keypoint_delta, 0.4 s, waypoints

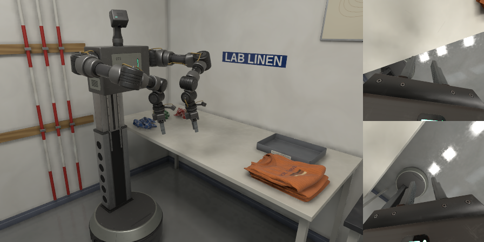R -106 534 1385, 15 99 3, 18 0 -98, 40. L 89 534 1421, 21 98 4, 19 0 -98, 40. Base. Camera 736, 0 32 95, 100 -1 0

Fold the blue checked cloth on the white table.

R502501499499500500499500500 L501501498501500501501500501 B489500502
